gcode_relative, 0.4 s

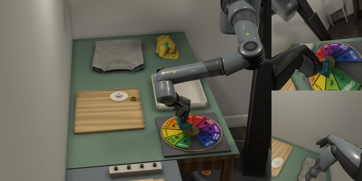R 588 91 488, 0 0 -100, 100 0 0, 96, tips 17 -13 122, 29 106 123, 6 107 125, -18 107 121. L 255 505 94, -2 -7 -100, 40 92 -7, 3, tips 17 -35 123, 24 -55 124, 6 -55 124, -14 -43 56. Base. Camera 129 2055 1189, 17 -83 -52, -98 -18 -3

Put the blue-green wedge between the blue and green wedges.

T2 G91 G1 X-51.5 Y52.1 Z-24.7 A-0.1 B0.0 C-13.4 S0.0
